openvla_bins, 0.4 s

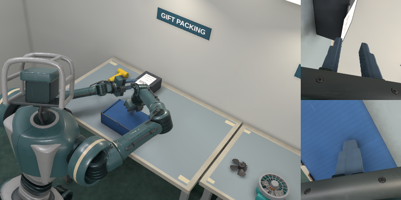R -100 61 1800, -30 51 81, 81 -31 49, 0. L -97 -95 1964, 80 -18 57, 19 -83 -53, 30. Base. Camera 1312, 9 -76 -65

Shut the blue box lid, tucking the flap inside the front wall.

128 128 128 128 128 128 0 130 128 130 127 128 127 70 128 128 128
